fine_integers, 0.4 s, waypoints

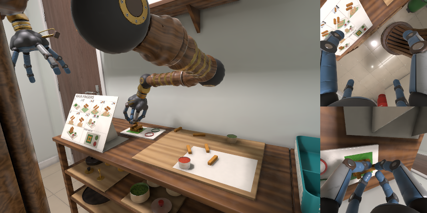R 749 87 89, 12 48 -87, 83 43 35, 21, tips 0 -21 178, 17 0 177, 0 20 177, -21 1 178. L 367 282 404, 9 -16 -98, -25 -96 14, 195, tips 0 110 179, 110 0 179, 0 -110 179, -110 0 179. Camera -201 -402 411, 93 29 -23, 28 -96 -6
74861,8677,8920,-14301,-25369,-7468,2118,0,-2117,17792,1736,-2,17665,-14,1961,17682,-2147,52,17840,36720,28151,40407,29633,-3617,1717,19540,0,10976,17882,10983,1,17879,0,-10982,17879,-10982,3,17879

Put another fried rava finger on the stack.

74821,8649,6981,-14330,-25351,-7489,1956,0,-2017,17792,1782,-4,17673,-15,1997,17671,-2047,-48,17840,36731,28125,40403,29646,-3620,1722,19540,0,10979,17881,10987,1,17877,0,-10987,17877,-10987,3,17877
